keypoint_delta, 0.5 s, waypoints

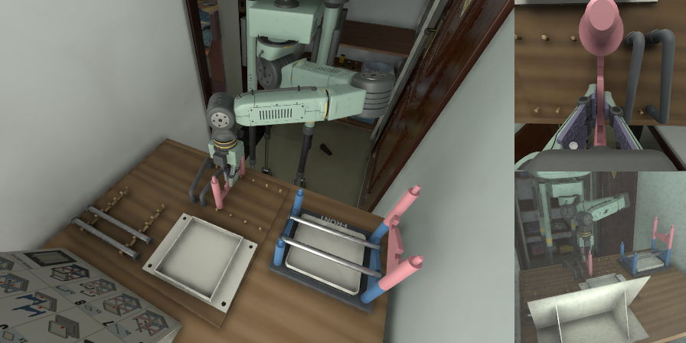R -86 570 477, 0 100 0, -91 0 42, 9. Base. Camera 643, 0 75 66, 100 0 0

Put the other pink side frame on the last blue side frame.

R526426474489501496512501500 B500500500
